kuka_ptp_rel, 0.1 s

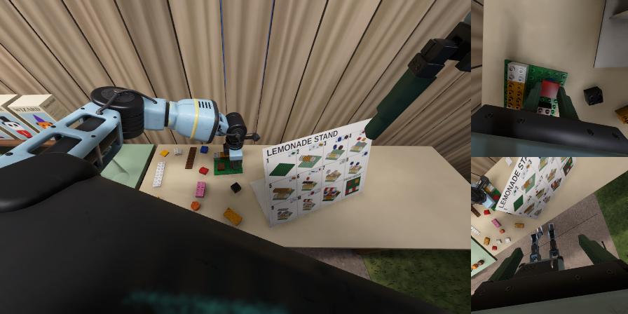R joints 128 33 -64 113 -58 116 -89, 338 -142 1252, 0 0 -100, 0 -100 0, 110. L joints 100 29 -108 83 -95 67 -8, 523 166 819, 0 0 -100, -91 -42 0, 31. Torso joints 466. Base. Head 20 52. Camera 147 26 1377, 58 21 -79, 34 -94 0

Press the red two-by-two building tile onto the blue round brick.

R: PTP_REL {A1 -0.07, A2 -0.02, A3 -0.05, A4 -0.11, A5 -0.10, A6 0.02, A7 -0.13}
L: PTP_REL {A1 -0.04, A2 -0.07, A3 0.02, A4 -0.17, A5 0.07, A6 0.02, A7 -0.11}
L: GRIP(0.0)
